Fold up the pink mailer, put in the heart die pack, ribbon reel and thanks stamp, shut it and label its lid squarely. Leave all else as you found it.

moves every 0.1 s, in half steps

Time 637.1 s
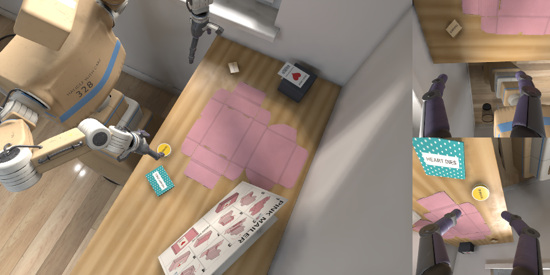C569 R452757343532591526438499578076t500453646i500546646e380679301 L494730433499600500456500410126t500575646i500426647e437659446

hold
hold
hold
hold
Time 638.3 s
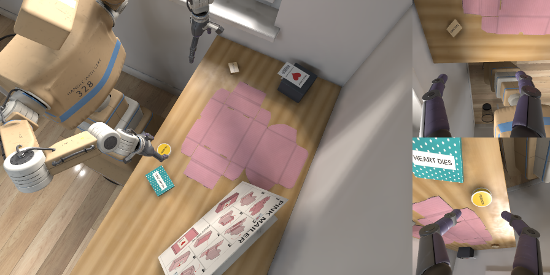C569 R454767344532591525438500579076t500453646i500546646e385684301 L494730433499600500455500410126t500575646i500426647e438659446

R500526502
R505554505
R507562507
R507548507
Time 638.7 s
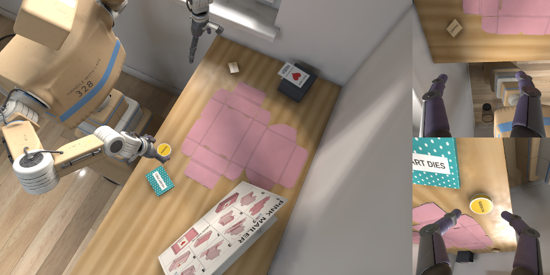C569 R455776345532592525438500579076t500453646i500546646e389689301 L494730433499600500455500410126t500575646i500426647e438659446

R505540507e521522506
R505532507
R503518506
hold
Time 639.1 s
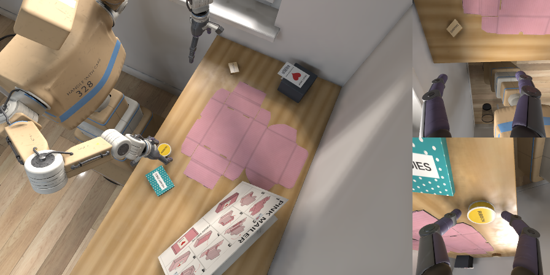C569 R457783346532592525438500579076t500453646i500546646e392693302 L494730433499600500455500410126t500575646i500426647e438659446

hold
Rt500505500i500495500
hold
R498498502t500505500i500495500
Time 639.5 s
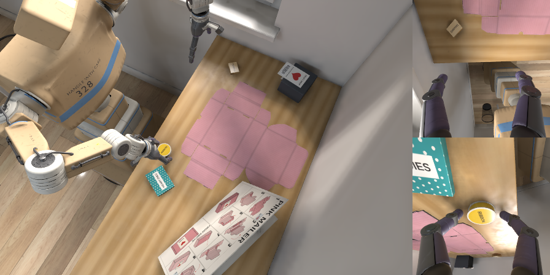C569 R457783346532591525438500579068t500458646i500543646e392693302 L494730433499600500455500410126t500575646i500426647e438659446

Rt500504500i500495500
Rt500505500i500495500
Rt500505500i500495500
Rt500505500i500495500
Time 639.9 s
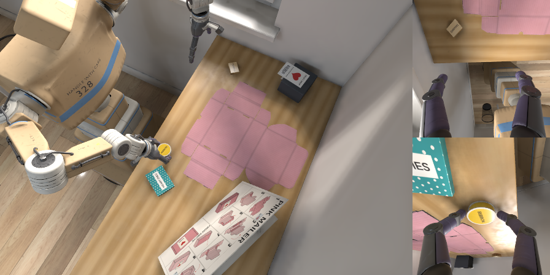C569 R457783346532591525438500579057t500463646i500537646e392693302 L494730433499600500455500410126t500575646i500426647e438659446

Rt500505500i500495500
Rt500505500i500495500
Rt500505500i500495500
Rt500501500i500499500
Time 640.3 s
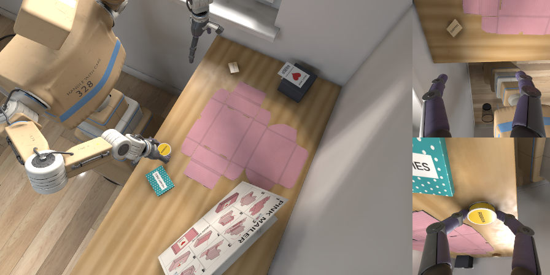C569 R457783346532591525438500579050t500468646i500534646e392693302 L494730433499600500455500410126t500575646i500426647e438659446

Rt500505499i500492499
Rt500510497i500484497
Rt500514496i500479495
Ri500481495
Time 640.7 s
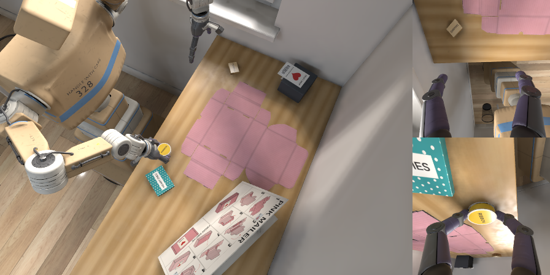C569 R457783346532591525438500579046t500470646i500532646e392693302 L494730433499600500455500410126t500575646i500426647e438659446

Rt500514497i500479495
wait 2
R498460500
R495426497
R484422476500502500500
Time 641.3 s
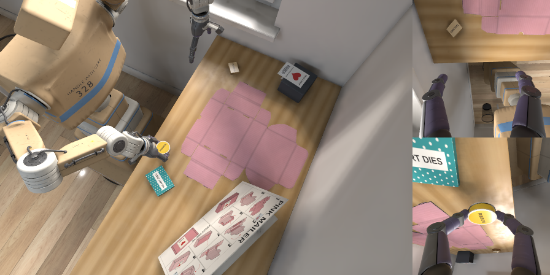C569 R457776345532591525438500579046t500470646i500532646e390689302 L494730433499600500455500410126t500575646i500426647e438659446

R471446450500504500500
R460470424500504500500
R451488409500504500500e430498460
R446496402500504500500e427514456
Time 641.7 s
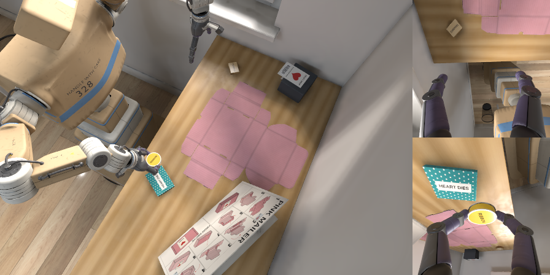C569 R448769328533591524441500581046t500470646i500532646e377686294 L494730433499600500455500411126t500575646i500426647e438659446

R446496402500506500500e427526456
R447496404500506502500e433530463
R448496403498506502500e436532469
R446496402498506500500e439528476
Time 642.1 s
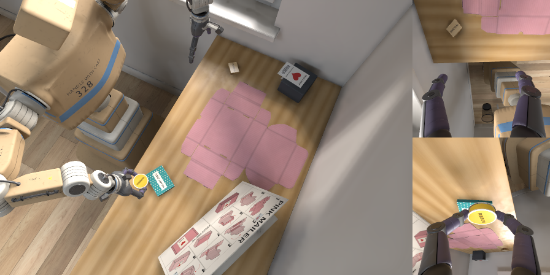C569 R438768308534591523444500583046t500470646i500532646e361692286 L494730433499600500455500410126t500575646i500426647e438659446

R448494401498506500500e444526481
R446494402498506500500e451526486
R446496402498506502500
R448494403498506502500
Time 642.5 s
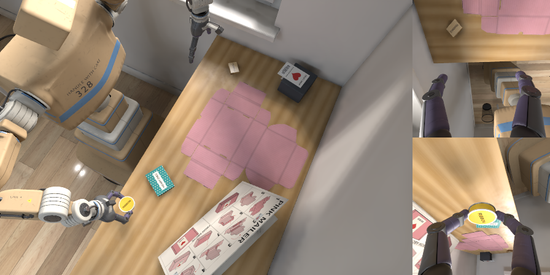C569 R427768287535591522448500585046t500470646i500532646e349698282 L494730433499600500455500410126t500575646i500426647e438659446

R451502409498506500500e481518495
R467536441e488530492
R483570471
R497570492
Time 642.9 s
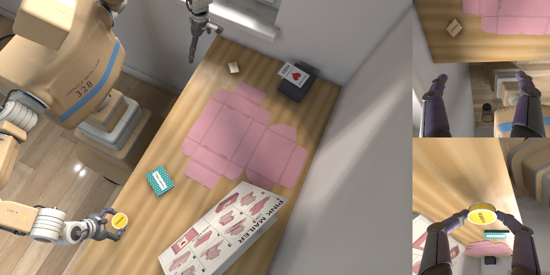C569 R421775276535591521449500586046t500470646i500532646e345703281 L494730433499600500455500410126t500575646i500426647e438659446

R498550500
R499522504
R499506504
hold
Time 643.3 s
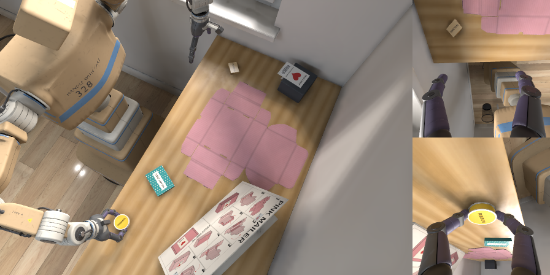C569 R421783275535591520449500586046t500470646i500532646e345706280 L494730433499600500455500410126t500575646i500426647e438659446

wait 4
R501494504
hold
hold
hold
Rt500507499i500489498
Rt500501500i500499500
Rt500498500i500502500
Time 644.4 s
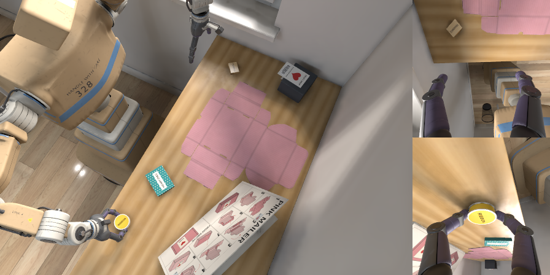C569 R421782276535591520449500586047t500469646i500533646e346706280 L494730433499600500455500410126t500575646i500426647e438659446

Rt500496500i500504500
Rt500488500i500510500
Rt500488500i500511500
Rt500492500i500506500
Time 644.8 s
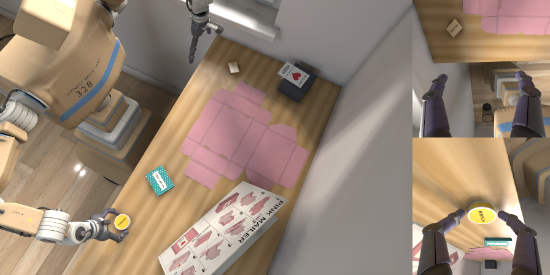C569 R421782276535591520449500586067t500459646i500542647e346706280 L494730433499600500455500410126t500575646i500426647e438659446

Rt500498500i500501500
R496476503
R495440505
R494410509
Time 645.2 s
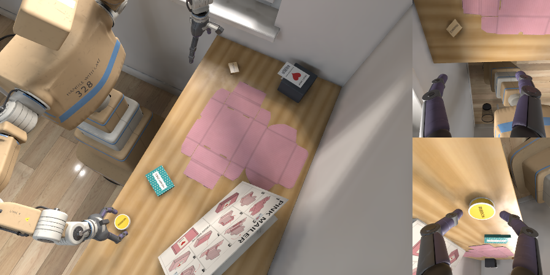C569 R421780276535591520449500586070t500456646i500543647e345704281 L494730433499600500455500410126t500575646i500426647e438659446

R490398512
R500408524t500496500i500504500
R522432543500498502500e526458512
R548458563500496502500t500490500i500510500
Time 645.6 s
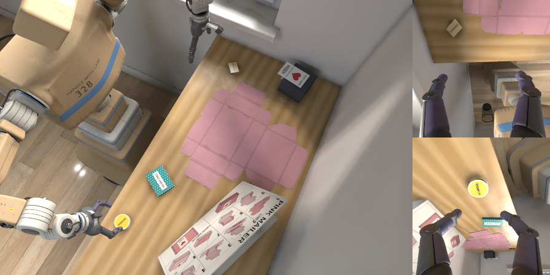C569 R422760280536591520449501586076t500454646i500546647e345697282 L494730433499600500455500410126t500575646i500426647e438659446

R564480576
R572494585502496500500t500490500i500510500
R574496588502496500500t500492500i500509500
R574496586500496500500t500491500i500509500
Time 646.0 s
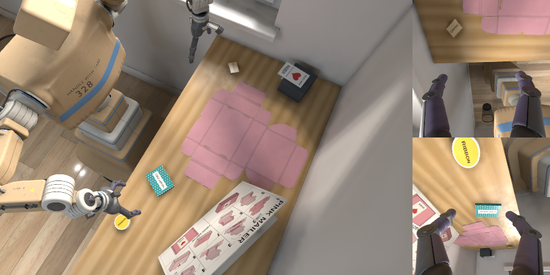C569 R436758296534592521447500585099t500442646i500557647e357693285 L494730433499600500455500411126t500575646i500426647e438659446

R574498588500496498500t500491500i500509500
R566516576500496498500i500507500
R550548554t500495500i500505500e557514514
R530554531
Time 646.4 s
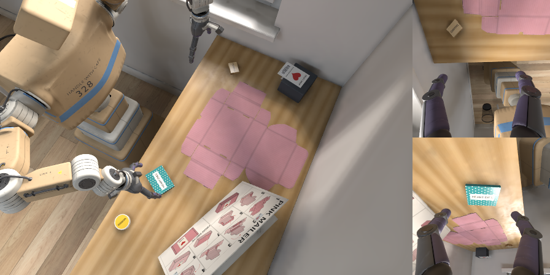C569 R450762312533592522445500583118t500432646i500567647e371693289 L494730433499600500455500410126t500575646i500426647e438659446

R511530514t500499500
hold
hold
R498498500
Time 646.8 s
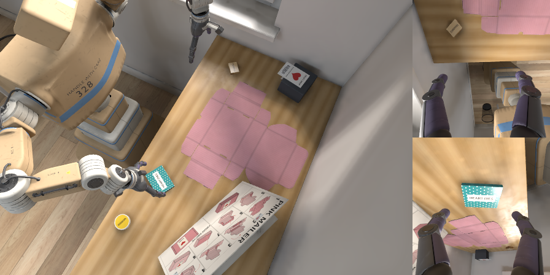C569 R451766313534591522445500583120t500431646i500568647e373694289 L494730433499600500455500410126t500575646i500426647e438659446

R500514502
R505542507
R508558511
R510554510
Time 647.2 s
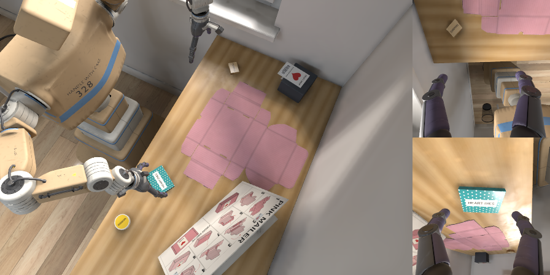C569 R452774314534592522445500583120t500431646i500568647e375698289 L494730433499600500455500410126t500575646i500426647e438660446

R508542509
R505536507
R505526507
R503512504
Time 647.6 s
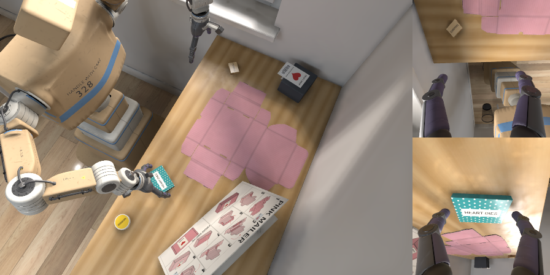C569 R454782315534591522445500583120t500431646i500568647e378703289 L494730433499600500455500410126t500575646i500426647e438659446

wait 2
Rt500505500i500496500
hold
Rt500504500i500496500
Rt500502500i500496500
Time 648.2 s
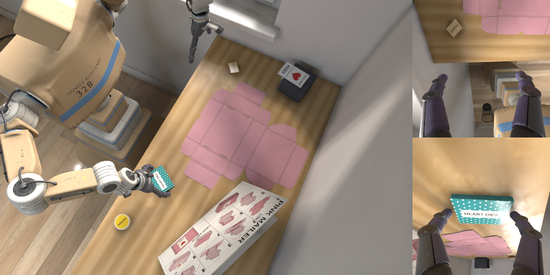C569 R454783315534591522445500583109t500437647i500562647e378703289 L494730433499600500455500410126t500575646i500426647e438659446

Rt500502500
Rt500497499i500497499
Ri500497499
Rt500497500i500496500
Ri500495500
Ri500494500
Ri500495500
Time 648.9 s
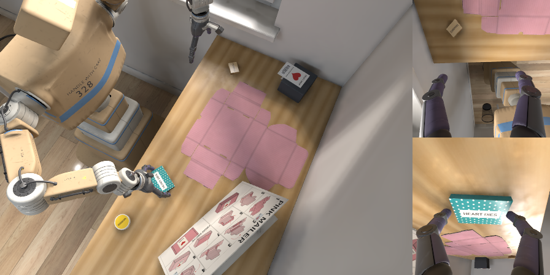C569 R454783315534591522445500583105t500434646i500555646e378703289 L494730433499600500455500410126t500575646i500426647e438659446

Ri500495500
Ri500494500
hold
Ri500494500
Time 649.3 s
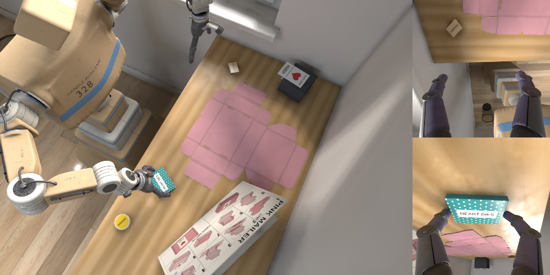C569 R454783315534591522445500583099t500434646i500549646e378703289 L494730433499600500455500410126t500575646i500426647e438659446

Ri500494500
Rt500508500
Rt500515501i500489500
Rt500519502i500481499
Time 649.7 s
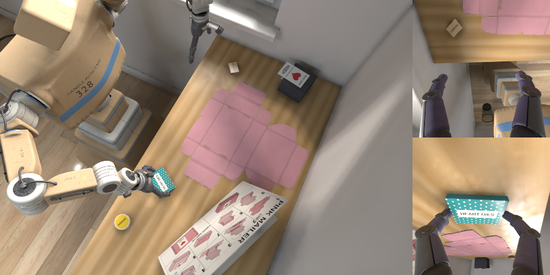C569 R454783315534591522445500583095t500437646i500548646e378703289 L494730433499600500455500410126t500575646i500426647e438659446

Ri500477498
Rt500518501i500474497
Rt500517501
Ri500476498
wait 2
R498462502
R496428501
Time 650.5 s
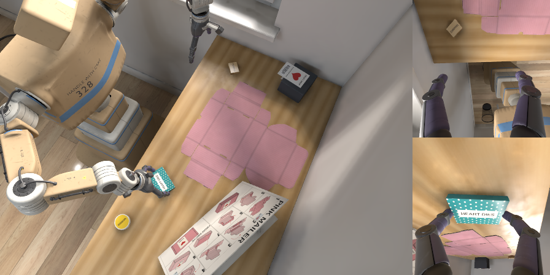C569 R454782315534591522445500583093t500439646i500548646e378702289 L494730433499600500455500410126t500575646i500426647e438660446

R487424482500510500500
R477444459500522500500
R466468433500534500500e455488486
R459486418500540500500e448496483
